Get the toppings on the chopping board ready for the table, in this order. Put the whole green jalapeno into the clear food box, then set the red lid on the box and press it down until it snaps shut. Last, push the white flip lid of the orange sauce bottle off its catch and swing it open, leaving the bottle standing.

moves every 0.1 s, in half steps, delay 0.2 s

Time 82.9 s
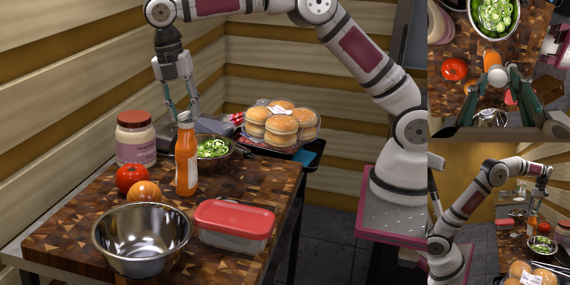C525 R482607522524597497596476483042e555545535

hold
hold
hold
hold
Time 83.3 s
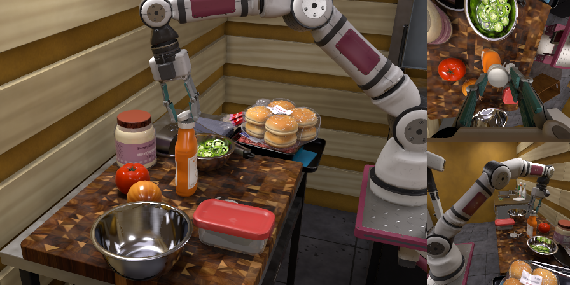C525 R482607522526597496595474484052e554546535

R502500498502500502500
R502498498503500514500
R504496496504500526500
R506492496506500532500
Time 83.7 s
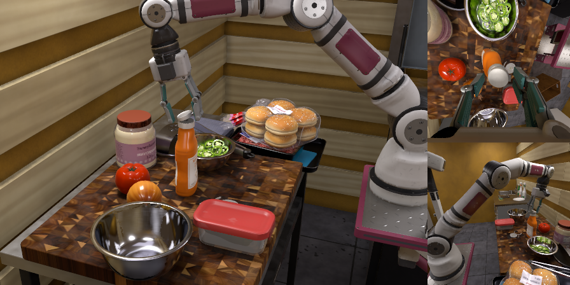C525 R482607522525597496595475484057e554546535

R506494496506500532500
R506492494504500532500
R504494496504500534500
R504492496506500534500
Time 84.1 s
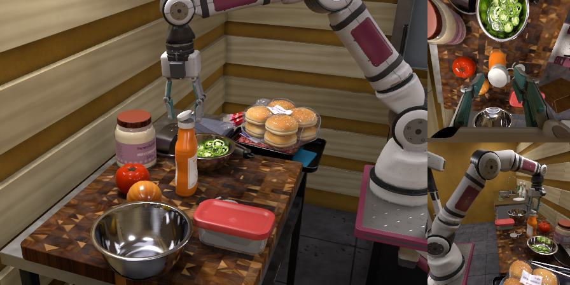C525 R483606522504600500598496483057e567535535

R506492496506500532500
R506492496506500532500
R504494496504500530500
R504496496503500518500
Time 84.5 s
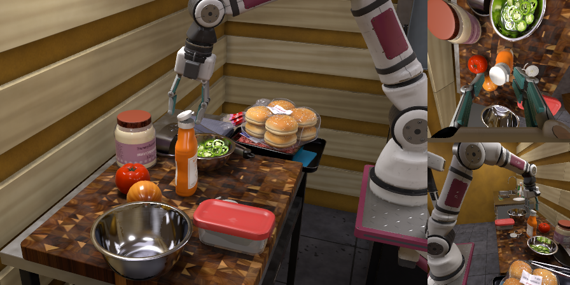C525 R483605522479598504596522483057e581525534

hold
hold
hold
R494500500
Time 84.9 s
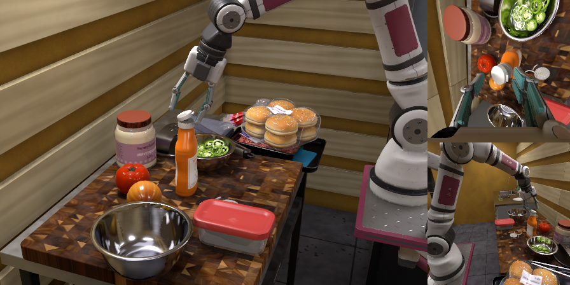C525 R484604522465593506592536484057e589522532

R488500503
R486492503
R486480501
R484478499
R480480501
